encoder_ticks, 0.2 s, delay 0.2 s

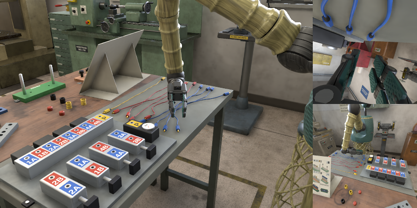R joints 134 39 -59 125 67 -95 -8, 359 -526 72, 62 74 -27, -77 64 0, 32. Torso joints 636. Camera 1036 170 548, -57 -71 -42, -77 63 -1
3576,2489,1382,3467,2810,963,1956,32,636

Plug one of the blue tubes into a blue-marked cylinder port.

3573,2499,1384,3467,2811,964,1953,32,636
